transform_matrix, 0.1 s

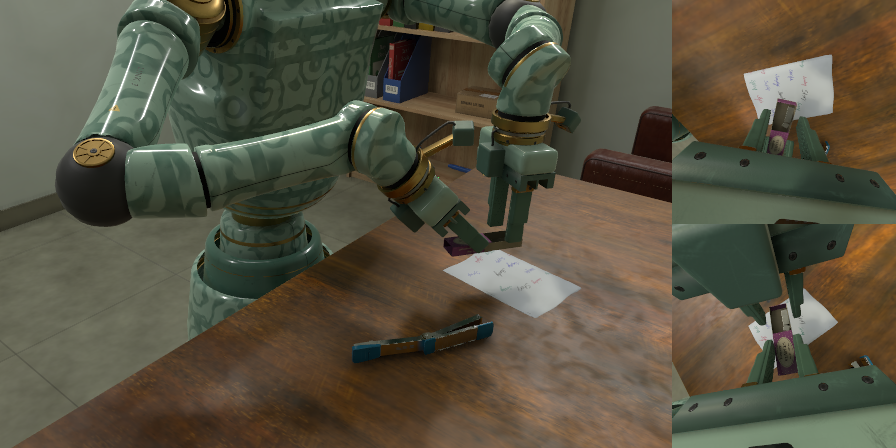R 518 -118 72, 41 58 -70, 81 -58 0, 26. L 546 -79 82, 0 -1 -100, 81 -59 1, 38. Camera 818 -778 445, -56 70 -45, 78 63 1
right matrix: 0.409 0.813 0.414 0.518 0.569 -0.582 0.581 -0.118 0.713 -0.002 -0.701 0.072; gripper: 0.026
left matrix: 0.586 0.810 0.004 0.546 0.810 -0.586 -0.007 -0.079 -0.003 0.007 -1.000 0.082; gripper: 0.038

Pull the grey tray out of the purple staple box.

right matrix: 0.410 0.813 0.414 0.518 0.570 -0.583 0.579 -0.118 0.712 -0.002 -0.702 0.072; gripper: 0.021
left matrix: 0.586 0.810 0.003 0.548 0.810 -0.586 -0.008 -0.081 -0.005 0.007 -1.000 0.082
